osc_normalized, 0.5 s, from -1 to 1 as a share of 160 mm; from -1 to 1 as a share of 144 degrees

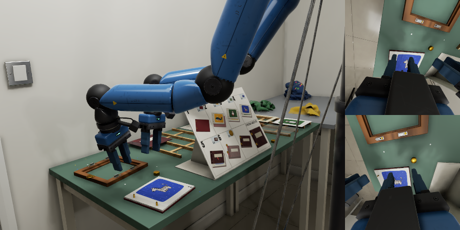R 491 154 111, 3 17 -99, -6 -98 -17, 50. L 500 295 109, -3 -26 -97, -7 -96 26, 33. Base. Camera -78 914 433, 51 -83 -21, -85 -52 -5

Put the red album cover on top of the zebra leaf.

[0.443, -0.493, 0.091, 0.001, -0.028, 0.000, -0.06, 0.423, -0.485, 0.101, -0.002, -0.046, 0.021, 0.30, 0.000, 0.000, 0.000]
